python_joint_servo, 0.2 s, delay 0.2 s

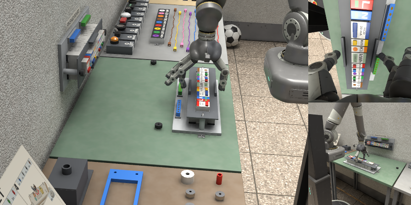R joints 56 21 38 143 -40 28 3, 365 -112 86, 0 0 -100, 100 1 0, 115, tips 0 -70 176, 30 124 157, 0 68 178, -30 125 157. Torso joints 822. Camera 417 1530 837, 7 -89 -45, -100 -9 4
arm.servo_j([0.974, 0.364, 0.662, 2.489, -0.697, 0.491, 0.054])
arm.gripper.move(0.115)
arm.move_thumb(0.000, -0.070, 0.176)
arm.move_index(0.030, 0.124, 0.157)
arm.move_middle(0.000, 0.068, 0.178)
arm.move_ring(-0.030, 0.125, 0.157)
torso.move(0.822)

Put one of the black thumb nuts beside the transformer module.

arm.servo_j([1.125, 0.283, 0.784, 2.437, -0.565, 0.624, -0.185])
arm.gripper.move(0.090)
arm.move_thumb(0.000, -0.058, 0.176)
arm.move_index(0.030, 0.125, 0.157)
arm.move_middle(0.000, 0.055, 0.178)
